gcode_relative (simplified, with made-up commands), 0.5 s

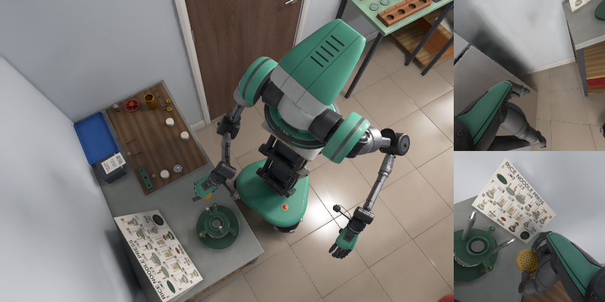R 469 -122 284, -4 -14 -99, 95 -32 0, 31, tips 16 16 108, 16 78 109, 6 45 63, -10 43 56, -22 41 51. L 226 441 121, -1 -1 -100, -98 -18 1, 96, tips 15 12 123, 21 -101 126, 4 -106 126, -13 -107 122, -28 -104 102. Base. Camera 629 234 1609, -26 -29 -92, -66 75 -5

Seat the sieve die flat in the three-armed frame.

T1 G91 G1 X48.2 Y69.9 Z-2.6 A-1.9 B0.9 C10.3 S15.3
